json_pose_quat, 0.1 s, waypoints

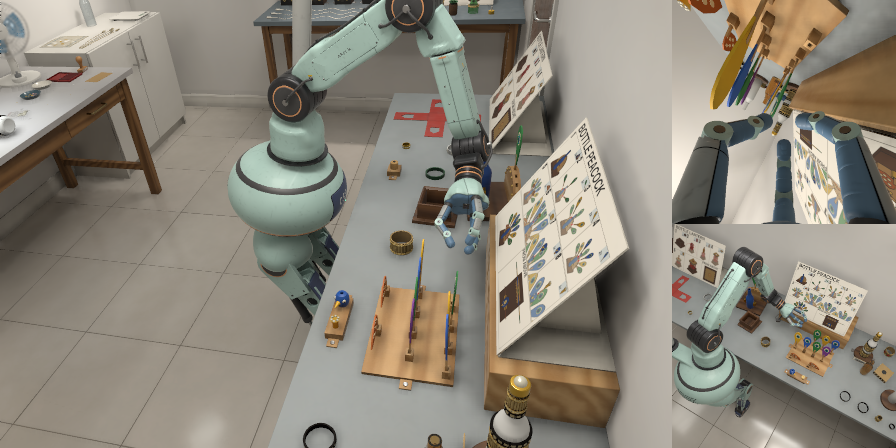R 411 -312 939, -1 -91 -41, 100 -1 0, 31, tips 0 -24 146, 20 12 146, -20 12 147. Base. Camera 400 -1211 1650, -23 77 -59, 97 23 -8
{"arm": {"position": [0.411, -0.312, 0.939], "rotation": [0.384, 0.595, 0.591, -0.388], "gripper": 0.031, "thumb": [0.000, -0.024, 0.146], "index": [0.020, 0.012, 0.146], "middle": [-0.020, 0.012, 0.147]}, "base": [0.000, 0.000, 0.000]}

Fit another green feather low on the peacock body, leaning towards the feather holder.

{"arm": {"position": [0.413, -0.362, 0.919], "middle": [-0.021, 0.012, 0.147]}}
